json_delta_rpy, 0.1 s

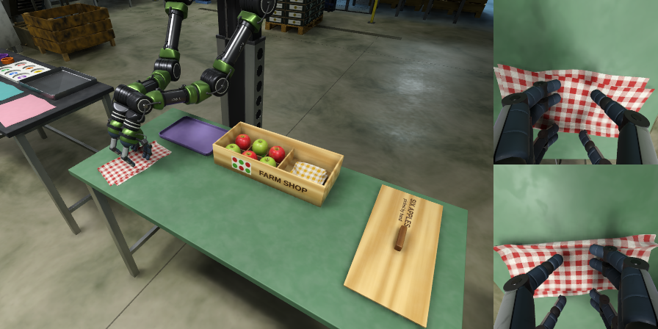R 699 -49 38, -2 0 -100, -99 14 2, 39, tips 0 -28 145, 12 28 146, -12 28 146. L 716 40 39, -2 1 -100, 99 -13 -2, 44, tips 0 31 146, 12 -30 147, -12 -30 147. Base. Camera 1263 894 772, -65 -41 -64, -53 85 0

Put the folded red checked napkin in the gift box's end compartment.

{"right": {"grip": 0.35}}
